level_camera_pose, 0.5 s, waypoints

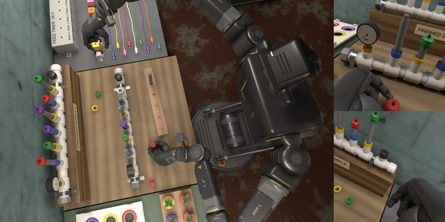R -267 779 490, 5 97 -24, -98 0 -18, 25, tips 16 19 124, 15 75 125, 6 44 74, -10 41 66, -21 39 59. L -53 966 122, -48 68 55, 76 0 65, 11, tips 15 -29 124, 15 -65 126, 7 -45 63, -10 -43 56, -22 -42 51. Base. Camera 991, 0 96 28, 100 0 0
R433695373505597476402500482025t500500500i500500500m500500500r500500500l500500500 L487741280452568555576500565011t500500500i500500500m500500500r500500500l500500500 B500500500

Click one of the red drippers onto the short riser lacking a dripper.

R433695372l500499500 L487743280452568555576500565000t501487496i502513496m500501500
